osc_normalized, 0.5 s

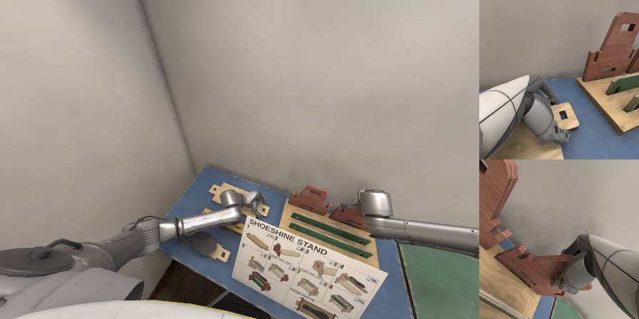R 568 -445 156, -9 -41 -91, 98 -21 0, 9, tips 16 35 135, 25 60 136, 7 61 135, -11 60 132. L 562 -20 21, -14 -57 -81, -97 24 0, 37, tips 12 -12 134, 16 -82 135, 7 -49 68, -11 -47 60. Base. Camera 136 14 804, 69 15 -71, 20 -98 0

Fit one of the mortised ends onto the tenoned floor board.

[-0.280, 0.204, 0.444, -0.014, 0.005, 0.045, 1.00, 0.000, 0.000, 0.000, 0.000, 0.000, 0.000, 0.000, 0.000, 0.000, -0.001, 0.006, 0.004, 0.157, 0.174, 0.091, -0.064, 0.020, 0.017, 0.57, 0.000, 0.004, 0.000, 0.000, 0.000, 0.000, 0.000, 0.000, 0.000, 0.000, 0.000, 0.000, 0.000, 0.000, 0.000]
